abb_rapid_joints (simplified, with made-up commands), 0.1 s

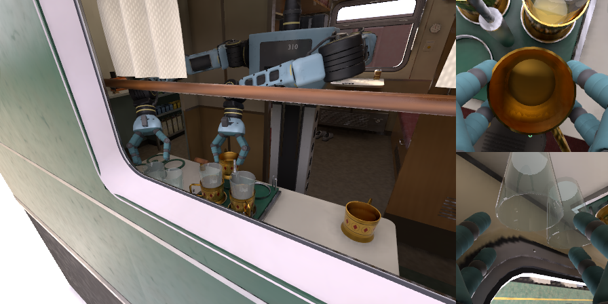R joints 75 55 -84 85 -87 52 70, 605 -236 858, 37 38 -85, -71 70 1, 71, tips 19 -43 131, 19 44 131, -19 44 131, -19 -44 131. L joints 89 3 -107 95 -117 82 23, 459 -42 831, 42 12 -90, 26 -97 -1, 55, tips 19 35 130, 19 -36 131, -19 -36 131, -19 35 131. Torso joints 644. Base. Camera 961 294 1154, -74 -50 -44, -54 84 -5
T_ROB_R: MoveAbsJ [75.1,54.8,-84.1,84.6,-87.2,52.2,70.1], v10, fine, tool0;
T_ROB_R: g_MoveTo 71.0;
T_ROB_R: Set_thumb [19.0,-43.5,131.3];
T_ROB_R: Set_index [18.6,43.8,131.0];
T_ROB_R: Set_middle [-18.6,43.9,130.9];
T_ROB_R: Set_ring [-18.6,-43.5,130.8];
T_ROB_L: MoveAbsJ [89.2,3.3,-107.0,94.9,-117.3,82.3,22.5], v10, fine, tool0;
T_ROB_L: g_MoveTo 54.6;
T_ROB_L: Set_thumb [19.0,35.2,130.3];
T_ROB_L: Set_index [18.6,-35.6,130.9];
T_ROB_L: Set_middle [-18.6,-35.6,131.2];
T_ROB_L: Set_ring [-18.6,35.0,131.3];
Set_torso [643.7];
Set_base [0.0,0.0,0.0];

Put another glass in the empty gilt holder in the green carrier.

T_ROB_R: MoveAbsJ [75.1,55.0,-84.1,84.4,-87.3,52.2,70.0], v30, fine, tool0;
T_ROB_R: g_MoveTo 70.7;
T_ROB_R: Set_thumb [19.0,-43.4,131.4];
T_ROB_R: Set_index [18.6,43.9,131.0];
T_ROB_R: Set_middle [-18.6,43.8,130.9];
T_ROB_R: Set_ring [-18.6,-43.9,130.8];
T_ROB_L: MoveAbsJ [88.2,3.1,-107.9,94.4,-118.6,81.2,23.0], v80, fine, tool0;
T_ROB_L: g_MoveTo 39.9;
T_ROB_L: Set_thumb [18.6,20.1,127.4];
T_ROB_L: Set_index [18.6,-10.2,125.0];
T_ROB_L: Set_middle [-18.6,-10.2,125.2];
T_ROB_L: Set_ring [-18.6,9.6,125.2];
Set_base [-0.1,0.0,0.0];
